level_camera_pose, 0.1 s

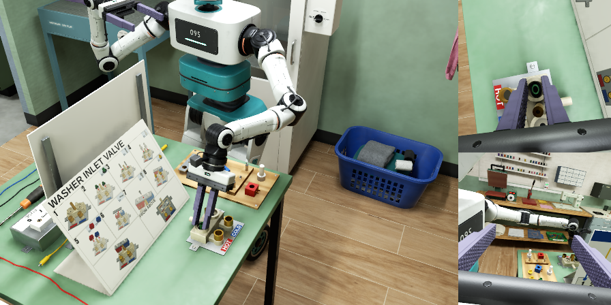R -282 563 1527, 80 12 -58, -58 -3 -81, 128. L -78 937 942, -21 90 -38, -87 1 49, 23. Base. Camera 992, 0 59 81, 100 0 0
R429641632580512442442497419128 L480734485479590462413501549023 B500500500

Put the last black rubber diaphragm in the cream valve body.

hold
